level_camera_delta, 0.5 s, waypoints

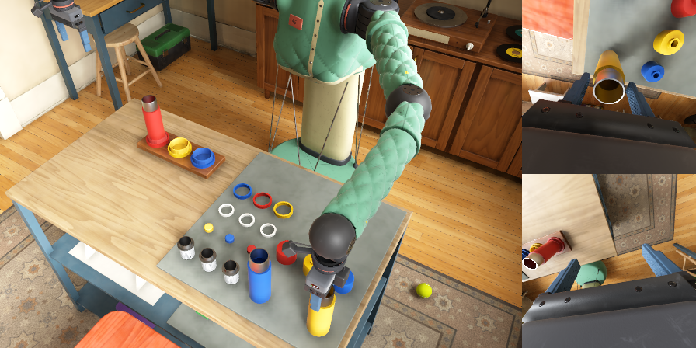R -622 752 1376, 0 100 0, -80 0 60, 110. L 130 913 533, 0 100 0, 52 0 85, 66. Base. Camera 1080, -1 71 71, 100 1 0

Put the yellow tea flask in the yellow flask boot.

R500500500500500500500 L500500500500500500471 B500500500
